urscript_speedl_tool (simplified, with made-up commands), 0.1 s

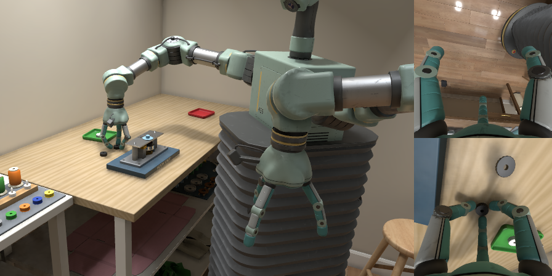R -306 540 1311, 0 100 1, -87 0 49, 30, tips 0 -24 147, 19 11 146, -20 10 146. L 152 379 596, 0 100 0, -29 0 96, 142, tips 0 82 147, 71 -41 147, -71 -41 147. Base. Camera 555, 2 35 94, 100 -6 0

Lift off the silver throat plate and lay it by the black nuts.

right: speedl(in_tool([-0.003, 0.002, -0.033, 0.00, -0.01, 0.04]), a=5)
right: rq_move(142)
right: set_thumb([0.000, -0.082, 0.000])
right: set_index([0.073, 0.044, 0.001])
right: set_middle([-0.079, 0.048, 0.001])
left: speedl(in_tool([0.000, 0.000, 0.000, 0.00, 0.00, 0.00]), a=5)
left: rq_move(0)
left: set_thumb([0.000, 0.000, 0.000])
left: set_index([0.000, 0.000, 0.000])
left: set_middle([0.000, 0.000, 0.000])
set_base([0.000, 0.000, 0.00])
